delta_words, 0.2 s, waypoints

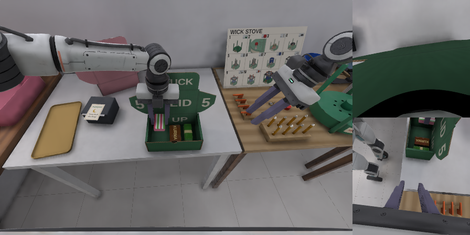R 268 397 324, -42 91 -1, -2 0 100, 40. L -66 461 350, -6 100 -1, 100 6 4, 42. Base. Head 0 52. Camera 570, 0 78 62, 100 0 0

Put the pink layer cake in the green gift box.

R left 1 cw 1 L down 76 close 2 B500500500
